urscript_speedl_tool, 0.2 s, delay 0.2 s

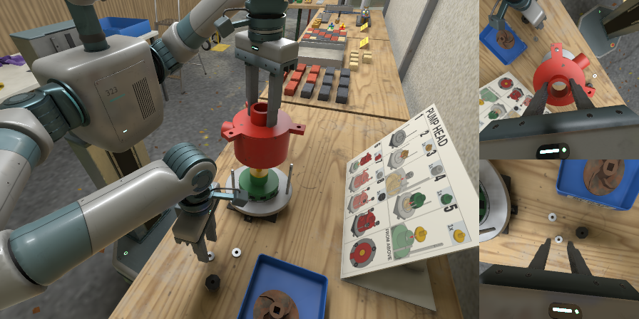R -89 530 285, 0 100 0, -28 0 -96, 43. L 44 290 478, 0 100 0, -62 0 78, 54. Base. Camera 586, -2 67 75, 100 2 0

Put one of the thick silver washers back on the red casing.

speedl(in_tool([0.000, 0.000, 0.000, 0.00, 0.00, 0.00]), a=5) # right
rq_move(171) # right
speedl(in_tool([0.001, 0.000, 0.130, 0.00, 0.00, 0.00]), a=5) # left
rq_move(168) # left
set_base([0.000, 0.000, 0.00])
